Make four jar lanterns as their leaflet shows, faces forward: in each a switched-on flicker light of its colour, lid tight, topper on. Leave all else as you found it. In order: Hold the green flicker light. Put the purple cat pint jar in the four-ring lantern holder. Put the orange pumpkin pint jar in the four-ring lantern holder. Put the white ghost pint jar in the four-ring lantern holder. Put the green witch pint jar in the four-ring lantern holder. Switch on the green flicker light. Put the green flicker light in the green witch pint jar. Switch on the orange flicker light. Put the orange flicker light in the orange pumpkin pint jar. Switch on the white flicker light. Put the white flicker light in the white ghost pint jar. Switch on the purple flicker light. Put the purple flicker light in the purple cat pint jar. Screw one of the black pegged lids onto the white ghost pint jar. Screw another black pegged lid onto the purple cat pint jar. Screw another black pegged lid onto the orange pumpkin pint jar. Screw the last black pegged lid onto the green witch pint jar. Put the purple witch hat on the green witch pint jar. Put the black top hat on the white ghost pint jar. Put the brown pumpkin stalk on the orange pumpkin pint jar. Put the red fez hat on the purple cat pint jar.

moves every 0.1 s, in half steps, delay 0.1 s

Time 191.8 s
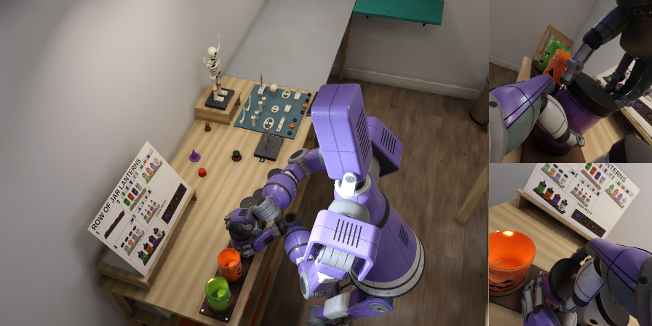C550 R472854462498600501412498547082t508502624i522599626m507598625r487595621e535821514 L470872464414537534537500593077t514497624i521401626m504409626r487408622e536842402

R502506501500548500500
R500506500500540500500t518534498
R496504488499528502500t520534498m499486500e471484480
R494504483497522501500t522535498e426418518
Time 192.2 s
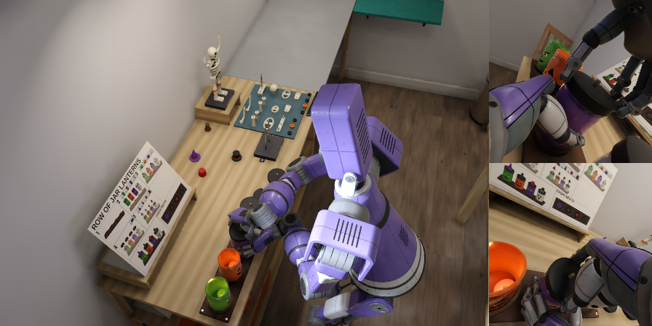C550 R473854463498600501428498569081t506502624i521599626m505596626r487595621e533823506 L470872464414537535538500593076t514496624i521402626m505408626r487407622e536843401

R496506499500524500500t523535497i496481502e414386533
R500508511501526498500e445424515 Lt501465495r500506501
R501506509499520497500t524535497i495481502e482478497
Lt504465495
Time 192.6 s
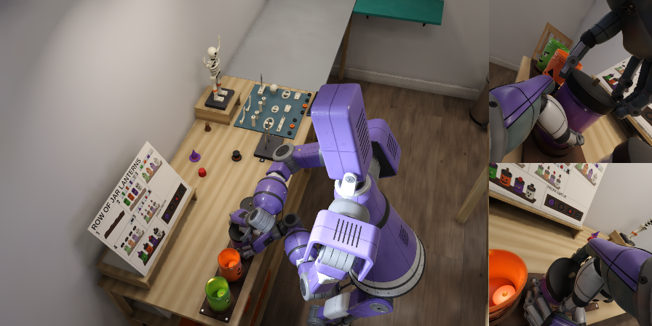C550 R472854462498600502437497577081t509501624i521598626m504596626r487595621e520807511 L470872464414537535538500592076t513495624i521399626m505408626r487406622e536843401

R495504502500510500500
Lt505465496i499514503r500505500
Rt522537496i496483502m498488499
Rt513520501i498491502m499493500 Lt503481499i499508502m500508499r500503500
